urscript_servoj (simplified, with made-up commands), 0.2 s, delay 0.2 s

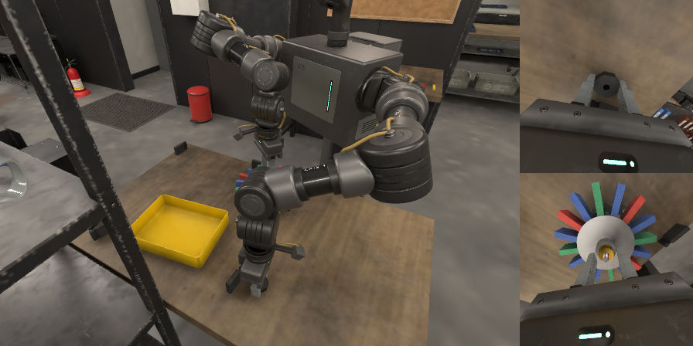R joints 113 -13 -101 105 -68 17 42, 369 80 130, 0 0 -100, -22 -97 0, 37. L joints 98 37 -117 88 -68 7 88, 565 330 17, 0 0 -100, 80 60 0, 40. Torso joints 715. Base. Camera 768 651 641, -43 -67 -60, -83 55 -1
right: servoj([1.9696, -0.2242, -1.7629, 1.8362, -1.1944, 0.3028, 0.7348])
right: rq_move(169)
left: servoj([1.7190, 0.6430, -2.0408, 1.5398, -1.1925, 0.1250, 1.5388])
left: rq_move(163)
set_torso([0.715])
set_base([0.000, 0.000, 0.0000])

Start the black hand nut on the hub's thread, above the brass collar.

right: servoj([2.0961, -0.0847, -1.7140, 1.8811, -1.2189, 0.4414, 0.6614])
left: servoj([1.8695, 0.6445, -2.0564, 1.6068, -1.2590, 0.2208, 1.5850])
left: rq_move(254)
set_torso([0.714])
set_base([0.000, 0.000, -0.0004])
